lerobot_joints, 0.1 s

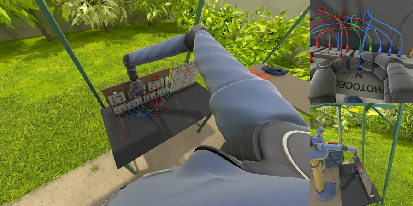R joints 94 28 -114 89 -71 0 54, 833 -172 220, 4 -8 -100, -13 99 -8, 1, tips 0 -14 160, 15 8 161, -15 11 161. Torso joints 927. Base. Head -23 49. Camera 130 -38 919, 60 -26 -76, -40 -92 0
{"j1.pos": 94.4, "j2.pos": 27.5, "j3.pos": -114.0, "j4.pos": 89.4, "j5.pos": -71.0, "j6.pos": -0.3, "j7.pos": 54.0, "grip.pos": 1, "thumb_x.pos": 0.0, "thumb_y.pos": -13.6, "thumb_z.pos": 159.7, "index_x.pos": 15.2, "index_y.pos": 8.5, "index_z.pos": 160.7, "middle_x.pos": -15.2, "middle_y.pos": 11.1, "middle_z.pos": 161.4, "t1.pos": 926.6, "forward.pos": 0.0, "left.pos": 0.0, "turn_left.pos": 0.0, "pan.pos": -23.3, "tilt.pos": 48.8}

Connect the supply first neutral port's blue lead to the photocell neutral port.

{"j1.pos": 94.4, "j2.pos": 27.6, "j3.pos": -114.0, "j4.pos": 89.6, "j5.pos": -71.0, "j6.pos": -0.4, "j7.pos": 54.0, "grip.pos": 0, "thumb_x.pos": 0.0, "thumb_y.pos": -12.1, "thumb_z.pos": 155.7, "index_x.pos": 15.2, "index_y.pos": 11.0, "index_z.pos": 157.2, "middle_x.pos": -15.2, "middle_y.pos": 10.6, "middle_z.pos": 156.9, "t1.pos": 926.6, "forward.pos": 0.0, "left.pos": 0.1, "turn_left.pos": 0.0, "pan.pos": -23.2, "tilt.pos": 48.8}
